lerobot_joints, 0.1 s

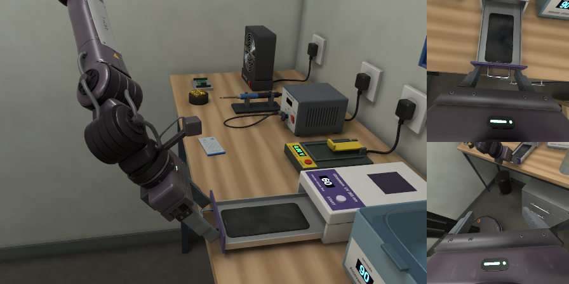R joints 68 46 -94 86 -45 33 -133, 465 -69 193, -17 77 -62, 97 3 -23, 110. L joints 17 45 -54 85 -4 -64 -77, 509 341 34, 44 43 -79, 71 -71 0, 76. Torso joints 931. Camera 785 -47 441, -49 72 -49, 82 57 2
{"right_j1.pos": 67.9, "right_j2.pos": 46.2, "right_j3.pos": -94.2, "right_j4.pos": 86.1, "right_j5.pos": -44.5, "right_j6.pos": 32.9, "right_j7.pos": -132.9, "right_grip.pos": 100, "left_j1.pos": 17.0, "left_j2.pos": 44.7, "left_j3.pos": -54.0, "left_j4.pos": 85.4, "left_j5.pos": -3.8, "left_j6.pos": -64.1, "left_j7.pos": -76.7, "left_grip.pos": 69, "t1.pos": 930.5}

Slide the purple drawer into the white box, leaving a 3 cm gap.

{"right_j1.pos": 67.9, "right_j2.pos": 46.1, "right_j3.pos": -94.2, "right_j4.pos": 85.9, "right_j5.pos": -44.5, "right_j6.pos": 32.9, "right_j7.pos": -132.9, "right_grip.pos": 100, "left_j1.pos": 18.4, "left_j2.pos": 44.1, "left_j3.pos": -52.5, "left_j4.pos": 81.8, "left_j5.pos": -5.6, "left_j6.pos": -61.7, "left_j7.pos": -77.4, "left_grip.pos": 69, "t1.pos": 930.5}
